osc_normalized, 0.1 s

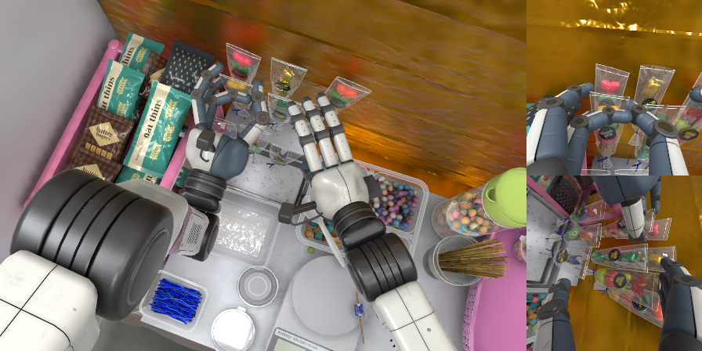R 751 89 228, 68 61 -40, 37 19 91, 126, tips 0 -76 145, 23 74 147, 0 74 146, -23 73 147. L 788 213 256, 100 3 2, 3 -100 0, 0, tips 0 24 147, 23 -37 149, 0 15 122, -23 -35 149. Camera 518 83 964, 21 7 -98, 34 -94 1

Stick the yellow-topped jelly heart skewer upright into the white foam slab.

[0.000, 0.000, 0.000, 0.000, 0.000, 0.000, -1.00, 0.000, 0.000, 0.000, 0.000, 0.000, 0.000, 0.000, 0.000, 0.000, 0.000, 0.000, 0.000, 0.000, 0.002, 0.042, 0.000, 0.000, 0.000, 1.00, 0.000, 0.000, 0.000, 0.000, 0.000, 0.000, 0.000, 0.000, 0.000, 0.000, 0.000, 0.000]
